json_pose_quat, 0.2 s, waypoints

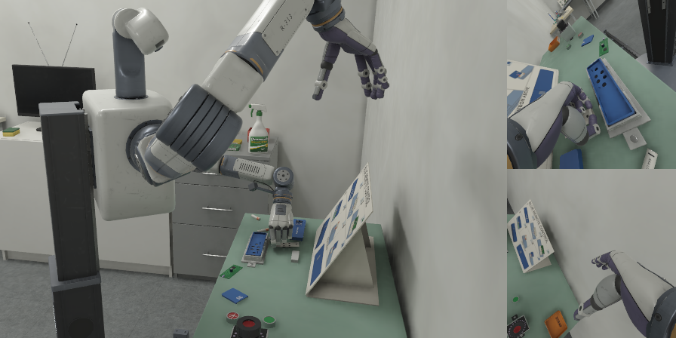R 369 -422 587, 0 0 -100, 100 0 0, 96, tips 15 -12 123, 21 106 124, 4 106 125, -13 107 122, -28 104 102. L 502 93 1, -2 -3 -100, 50 86 -4, 4, tips 18 -32 106, 18 -60 108, 6 -43 74, -10 -40 66, -21 -39 59. Base. Camera -166 -1198 733, 39 87 -31, 91 -40 3
{"right": {"position": [0.369, -0.422, 0.587], "rotation": [0.000, -0.707, -0.707, 0.000], "gripper": 0.096, "thumb": [0.015, -0.012, 0.123], "index": [0.021, 0.106, 0.124], "middle": [0.004, 0.106, 0.125], "ring": [-0.013, 0.107, 0.122], "little": [-0.028, 0.104, 0.102]}, "left": {"position": [0.502, 0.093, 0.001], "rotation": [0.005, -0.262, -0.965, 0.018], "gripper": 0.004, "thumb": [0.018, -0.032, 0.106], "index": [0.018, -0.060, 0.108], "middle": [0.006, -0.043, 0.074], "ring": [-0.010, -0.040, 0.066], "little": [-0.021, -0.039, 0.059]}, "base": [0.000, 0.000, 0.000]}

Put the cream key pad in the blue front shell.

{"left": {"position": [0.502, 0.092, 0.001], "gripper": 0.001, "thumb": [0.018, -0.034, 0.105], "index": [0.019, -0.057, 0.107], "middle": [0.006, -0.043, 0.071], "ring": [-0.010, -0.040, 0.063], "little": [-0.021, -0.039, 0.056]}}
